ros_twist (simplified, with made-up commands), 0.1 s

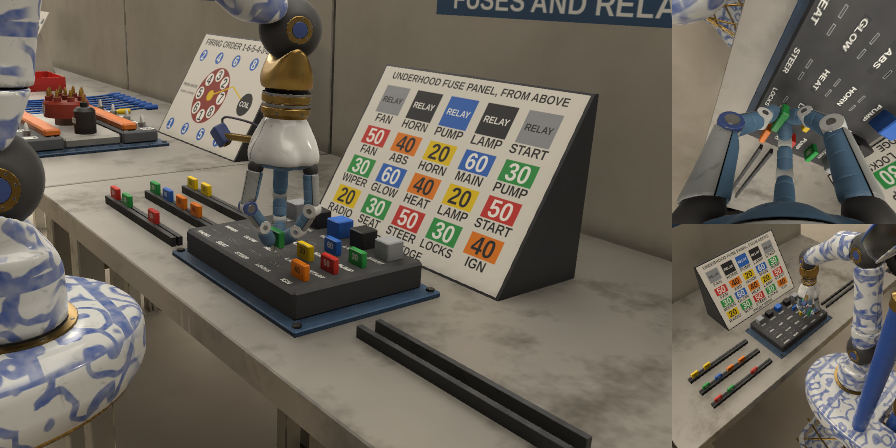R 372 -89 966, -5 0 -100, 100 -1 -5, 5, tips 0 -13 146, 7 6 144, -7 5 144. Base. Camera -113 -846 1258, 58 76 -29, 80 -60 3

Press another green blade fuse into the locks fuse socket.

twist: {linear: {x: 0.000, y: -0.006, z: -0.002}, angular: {x: 0.00, y: 0.00, z: 0.00}}
gripper: {position: 0.001}
thumb: {thumb_x: 0.000, thumb_y: 0.000, thumb_z: 0.000}
index: {index_x: 0.000, index_y: 0.000, index_z: 0.000}
middle: {middle_x: 0.000, middle_y: 0.000, middle_z: 0.000}
cmd_vel: {linear: {x: 0.000, y: 0.000}, angular: {z: 0.00}}
